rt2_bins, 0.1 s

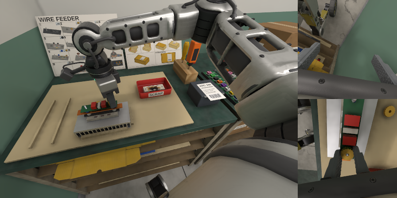R 420 -66 118, 0 0 -100, 100 3 0, 25. L 19 375 246, 0 0 -100, 0 100 0, 110. Base. Head -30 45. Camera 109 -41 409, 61 -36 -70, -51 -86 0

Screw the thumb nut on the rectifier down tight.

0 128 128 128 128 129 92 254 128 128 128 128 128 128 0 128 128 128 128 128
